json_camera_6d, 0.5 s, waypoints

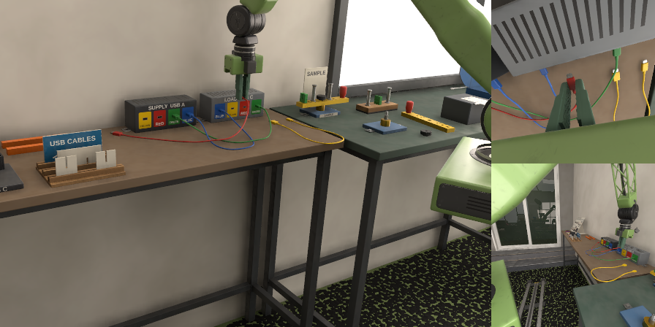R -12 -193 1704, -6 93 35, 83 -15 53, 11. Base. Camera 490, 5 -94 -35
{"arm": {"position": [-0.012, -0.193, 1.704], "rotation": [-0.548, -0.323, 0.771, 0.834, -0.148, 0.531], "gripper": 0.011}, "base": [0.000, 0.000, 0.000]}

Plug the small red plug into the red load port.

{"arm": {"position": [0.013, -0.164, 1.747], "rotation": [-0.557, -0.320, 0.766, 0.829, -0.154, 0.538], "gripper": 0.000}, "base": [0.000, 0.000, 0.000]}
